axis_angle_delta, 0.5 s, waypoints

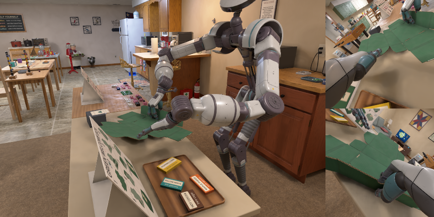R 668 -76 22, 1 1 -100, 93 36 1, 0, tips 22 42 152, 33 58 153, 6 61 153. L 797 358 57, 1 0 -100, -58 82 0, 36, tips 74 -127 92, 37 -178 119, 7 -190 126. Base. Camera 1126 1207 586, -35 -87 -35, -93 38 -2

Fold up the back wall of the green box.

right position: 0.0 0.0 -1.0; rotation: -0.08 0.02 1.00 4.3; thumb: 0.3 2.8 -1.0; index: -0.4 -1.3 -0.6; middle: 0.1 -0.7 -0.4
left position: 1.6 4.2 -3.0; rotation: 0.37 -0.71 0.60 20.5; gripper: 3.5; thumb: -0.2 0.0 0.0; index: 0.0 0.0 0.0; middle: 0.0 0.0 0.0
base: 0.0 0.0 0.0
